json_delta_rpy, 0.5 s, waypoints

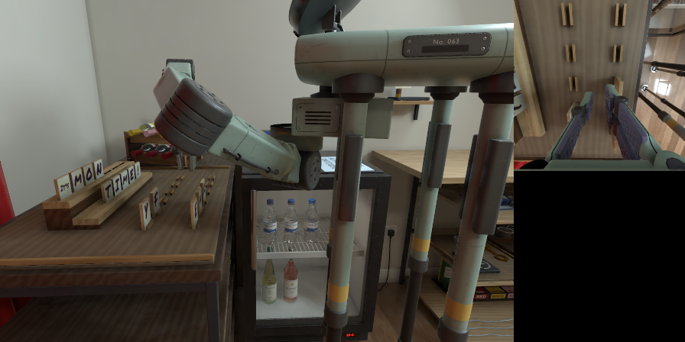R 535 4 1005, 1 0 -100, -96 -29 -1, 20. Base. Camera 143 730 1200, 24 -94 -26, -97 -25 0

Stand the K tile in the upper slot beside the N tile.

{"arm": {"position": {"x": -43.8, "y": -7.1, "z": -18.4}, "rotation": {"roll": -0.3, "pitch": 0.6, "yaw": 0.0}}, "base": {"forward": -0.2, "left": -0.1, "turn_left": 0.0}}
